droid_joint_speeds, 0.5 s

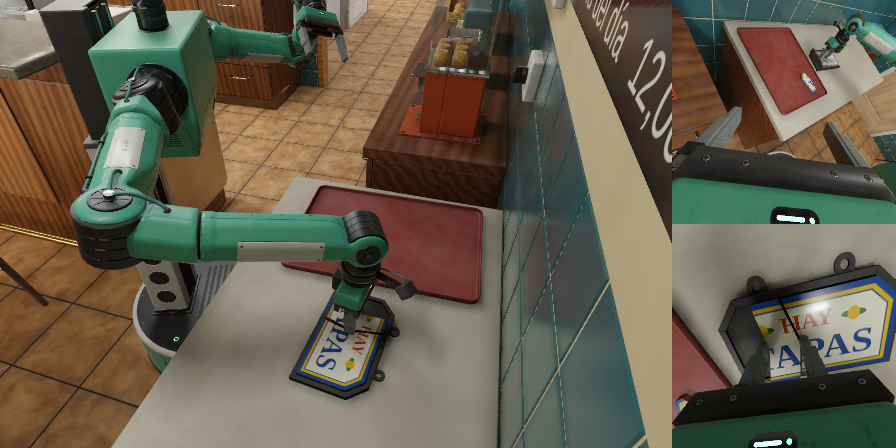R joints 100 84 -110 91 -88 82 34, 488 -625 29, -4 2 -100, -47 -88 1, 42. L joints 68 33 -36 126 -91 83 32, 475 38 309, 20 -75 -63, -81 -49 32, 110. Torso joints 579. Camera 424 -1145 702, 4 77 -64, 100 -7 -1

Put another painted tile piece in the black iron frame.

[-0.01, 0.02, 0.00, 0.10, -0.17, -0.03, 0.11, 0.71, 0.00, 0.00, 0.00, 0.00, 0.00, 0.00, 0.00, 0.00, 0.000]
